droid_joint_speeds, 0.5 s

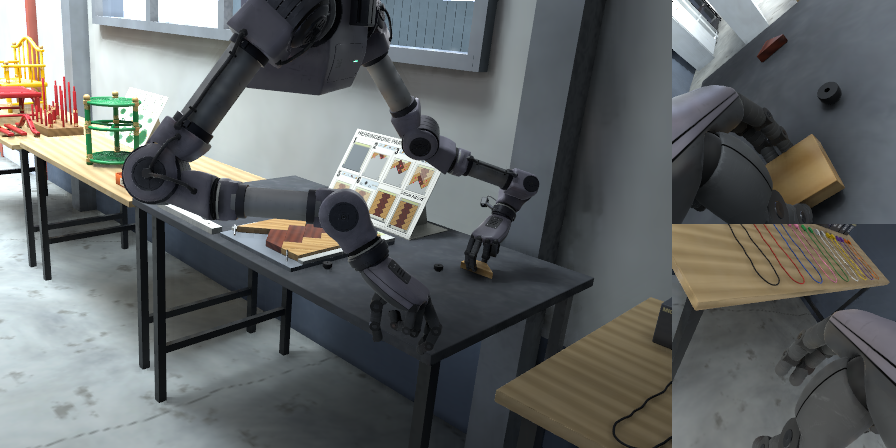R joints -37 21 129 7 -54 16, 292 -331 145, 0 0 -100, 100 0 0, 56, tips 15 11 124, 24 82 125, 5 82 125, -11 40 66, -27 38 59. L joints 24 23 48 51 -103 -134, 381 400 27, -3 -6 -100, 46 88 -6, 44, tips 15 -18 124, 23 -77 125, 5 -77 125, -11 -40 61, -27 -38 56. Torso joints 610. Base. Camera 409 -1223 613, -24 92 -30, 96 28 7

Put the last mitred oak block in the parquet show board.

[0.00, 0.00, 0.00, 0.00, 0.00, 0.00, 0.41, 0.000, 0.000, 0.000, 0.000, 0.000, 0.000, 0.000, 0.000, 0.000, 0.000, 0.000, 0.000, 0.000, 0.000, 0.000, -0.63, 0.38, 0.92, 0.78, 0.38, 1.02, 0.70, 0.000, 0.000, 0.000, 0.000, 0.000, 0.000, 0.000, 0.000, 0.000, 0.000, -0.002, -0.007, 0.000, -0.003, -0.006, 0.000, 0.000, 0.000, 0.000]
